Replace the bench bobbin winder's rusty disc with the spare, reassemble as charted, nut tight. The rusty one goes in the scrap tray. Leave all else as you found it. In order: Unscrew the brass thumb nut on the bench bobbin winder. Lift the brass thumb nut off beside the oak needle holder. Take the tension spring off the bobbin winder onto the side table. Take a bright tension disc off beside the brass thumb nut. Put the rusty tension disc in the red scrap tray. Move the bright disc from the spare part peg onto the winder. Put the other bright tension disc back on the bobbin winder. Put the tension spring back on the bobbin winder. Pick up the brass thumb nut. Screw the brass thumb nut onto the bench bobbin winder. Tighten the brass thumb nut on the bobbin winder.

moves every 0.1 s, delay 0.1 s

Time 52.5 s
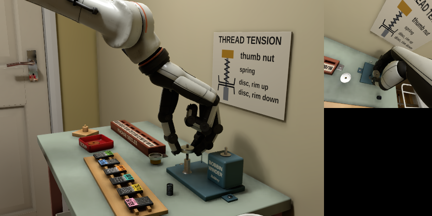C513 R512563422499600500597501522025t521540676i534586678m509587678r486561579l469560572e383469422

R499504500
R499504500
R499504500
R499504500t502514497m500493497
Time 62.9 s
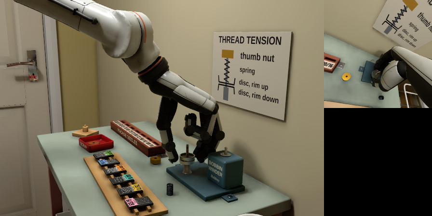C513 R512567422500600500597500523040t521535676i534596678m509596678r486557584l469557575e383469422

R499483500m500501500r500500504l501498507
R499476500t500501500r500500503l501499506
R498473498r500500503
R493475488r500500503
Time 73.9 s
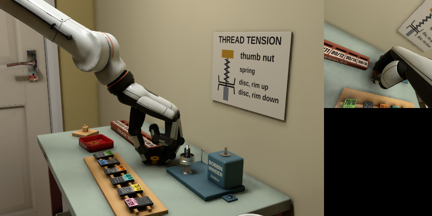C513 R493576442500600500598500522018t522545676i534585678m509584678r486557590l470556580e370463428

R499493499r500500496
R499486499r500501496l500501497
R500476499t500510498m499495498r500501496l500501497
R502468497
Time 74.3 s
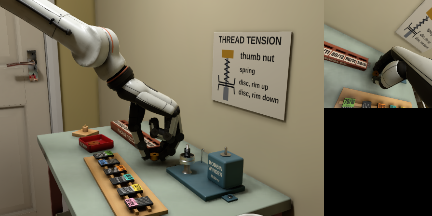C513 R493571441500600500598500522018t522545676i534584678m509584678r486557584l470558576e368462428

R508461490r499501496l500501497
R516460482
R524468473
R530480467t501511497r500502499l500501499
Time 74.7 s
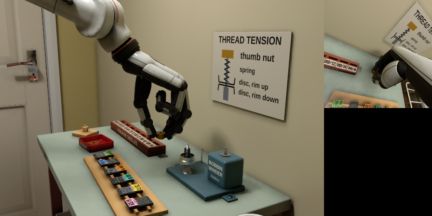C513 R500555434500600500598500522018t521545677i534584678m509584678r486558581l469559573e369462426

R530491467
R525499472
R515505482t501510497r499502499
R507507491
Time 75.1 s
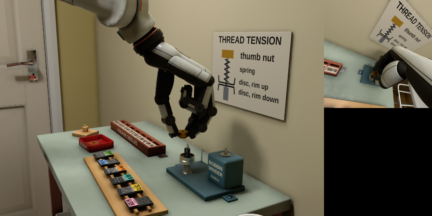C513 R511554422499600500597501522018t521545677i534584679m509584678r486560580l469560572e380467423

R501504498
R499501500
hold
hold
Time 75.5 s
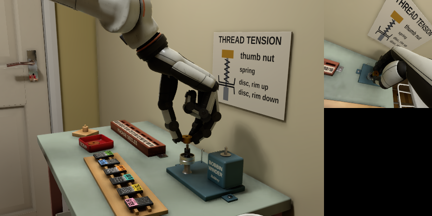C513 R512556422500600500598500522018t521545676i534584679m509584678r485561580l469560572e380467422

R500499500
R500500500
R500501500
R499501501
R499501501
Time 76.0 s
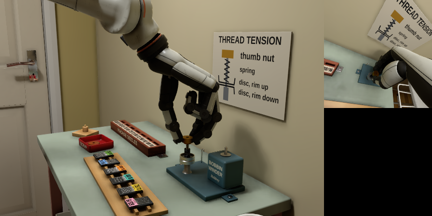C513 R512556422500600500598500522018t521545676i534584679m509584678r485561580l469560572e381467422

R499501500
R499502500
R499502500
R499501500
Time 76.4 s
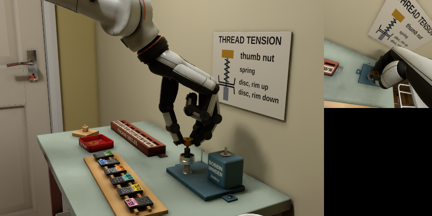C513 R512558422500600500598500522018t521545676i534584679m509584678r485561580l469560572e381468422

R499501500
R499502500
R499501500
R499499500
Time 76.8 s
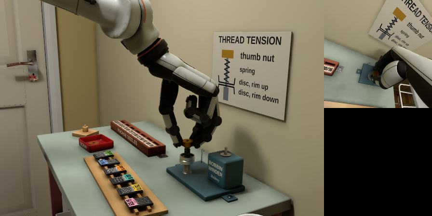C513 R512558422500600500598500522018t521545676i533584678m509584678r485561580l469560572e381468422

hold
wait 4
R499499500500507500500
R498500500500514500500
R498500500500519500500
